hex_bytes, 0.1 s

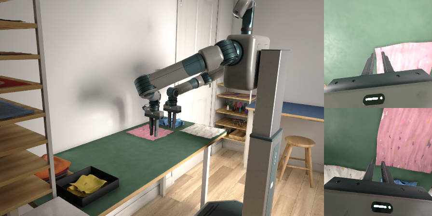R 83 575 1769, 0 100 1, -80 -1 60, 24. L -43 574 1605, -1 100 1, -80 -1 60, 27. Base. Camera 1396, 1 24 97, 100 -2 0

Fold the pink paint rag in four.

7FA804848800800800CF8803801846800800800CA6800800800
